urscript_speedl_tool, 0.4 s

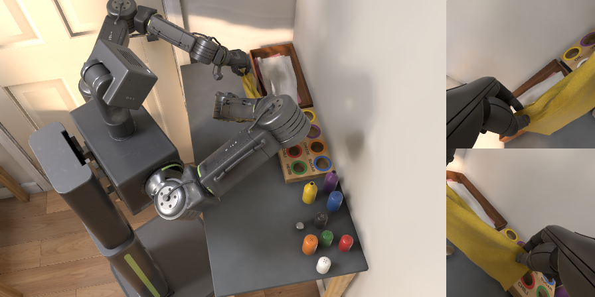R 44 1173 821, 10 99 11, 91 -13 39, 0, tips 15 52 100, 13 63 105, 5 40 56, -8 36 47, -18 35 43. L -6 1165 1009, 11 99 11, -93 14 -34, 0, tips 13 -37 103, 13 -49 104, 6 -38 53, -9 -36 47, -18 -35 43. Base. Camera 1311, -5 85 52, 100 6 0

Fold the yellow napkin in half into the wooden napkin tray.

speedl(in_tool([0.000, -0.001, -0.001, 0.00, 0.00, 0.00]), a=5) # right
rq_move(255) # right
set_thumb([0.000, 0.000, 0.000]) # right
set_index([0.000, 0.000, 0.000]) # right
set_middle([0.000, 0.000, 0.000]) # right
set_ring([0.000, 0.000, 0.000]) # right
set_little([0.000, 0.000, 0.000]) # right
speedl(in_tool([0.000, 0.001, -0.001, 0.00, 0.00, 0.00]), a=5) # left
rq_move(255) # left
set_thumb([0.000, 0.000, 0.000]) # left
set_index([0.000, 0.000, 0.000]) # left
set_middle([0.000, 0.000, 0.000]) # left
set_ring([0.000, 0.000, 0.000]) # left
set_little([0.000, 0.000, 0.000]) # left
set_base([0.000, 0.000, 0.000])
